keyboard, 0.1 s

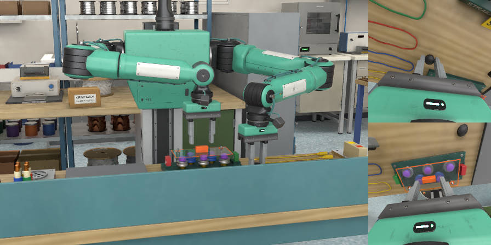R 54 398 1464, 0 100 0, -97 0 -24, 54. L 219 451 1390, 0 100 0, -94 0 -35, 25. Base. Camera 500, 0 23 97, 100 0 0

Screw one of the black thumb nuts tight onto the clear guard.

R> a11 r2 s17 q3 x6 L> a8 r14 w10 q4 x25
